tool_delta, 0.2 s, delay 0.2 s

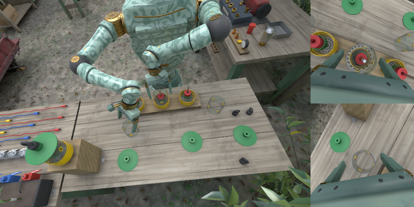R -228 649 277, -33 89 -32, -70 0 71, 104. L -51 640 434, 11 88 -46, -97 0 -23, 104. Base. Camera 1581, -11 86 50, 99 12 0

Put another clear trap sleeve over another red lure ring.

R494500512 L508499485500500500500 B500500500
